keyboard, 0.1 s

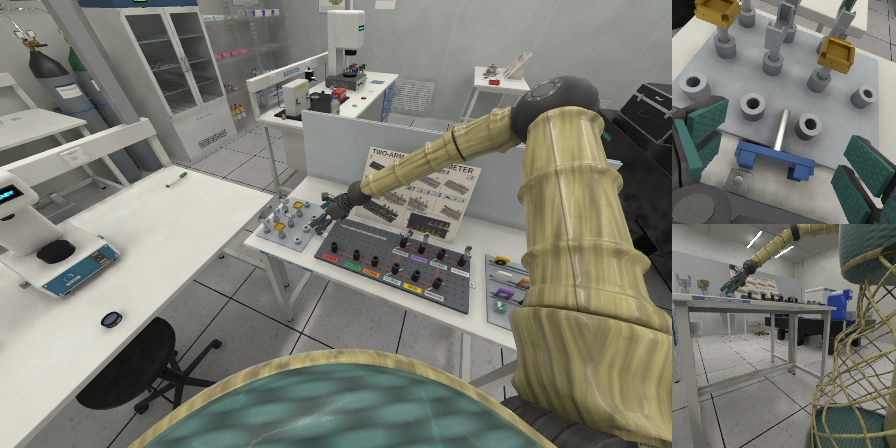R -66 637 666, -64 73 23, 34 0 94, 104. Base. Camera 1557, 0 71 71, 100 0 0

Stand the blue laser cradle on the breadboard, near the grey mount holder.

> f5
